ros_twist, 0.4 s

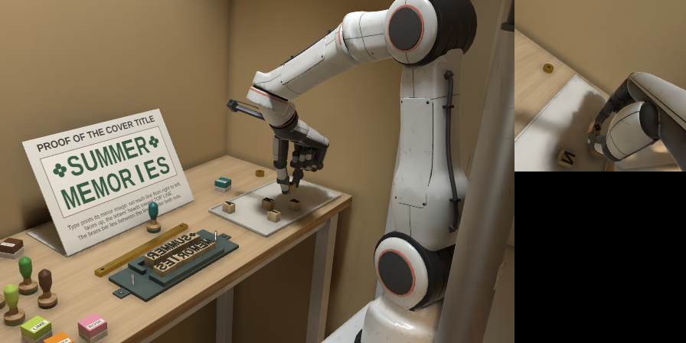R 509 -251 59, 1 -3 -100, 7 -100 3, 10, tips 21 45 176, 22 87 178, 9 64 89, -14 61 79, -31 59 72. Base. Camera -209 731 571, 60 -71 -37, -75 -66 5

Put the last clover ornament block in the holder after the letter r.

twist: {linear: {x: -0.002, y: 0.166, z: 0.019}, angular: {x: 0.00, y: 0.01, z: -0.59}}
gripper: {position: 0.000}
thumb: {thumb_x: 0.000, thumb_y: 0.000, thumb_z: 0.000}
index: {index_x: 0.000, index_y: 0.000, index_z: 0.000}
middle: {middle_x: 0.000, middle_y: 0.000, middle_z: 0.000}
ring: {ring_x: 0.000, ring_y: 0.000, ring_z: 0.000}
little: {little_x: 0.000, little_y: 0.000, little_z: 0.000}
cmd_vel: {linear: {x: 0.000, y: 0.000}, angular: {z: 0.000}}
